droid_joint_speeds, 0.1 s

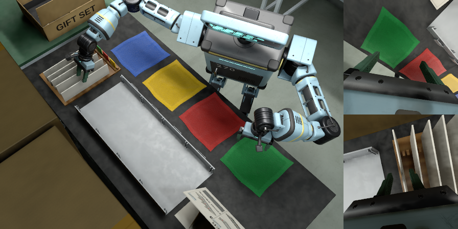R joints 69 108 -61 88 99 -50 11, 368 -736 105, 37 -18 -91, -46 -89 -1, 44. L joints 108 35 -61 107 91 -115 70, 469 171 207, 0 0 -100, 0 -100 0, 110. Torso joints 422. Base. Camera 1140 69 1479, -46 -18 -87, -36 93 0

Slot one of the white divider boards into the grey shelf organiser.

[-0.03, 0.02, -0.05, 0.05, -0.05, 0.07, 0.04, 0.60, 0.00, 0.00, 0.00, 0.00, 0.00, 0.00, 0.00, 0.00, 0.000, 0.000, 0.000, 0.00]
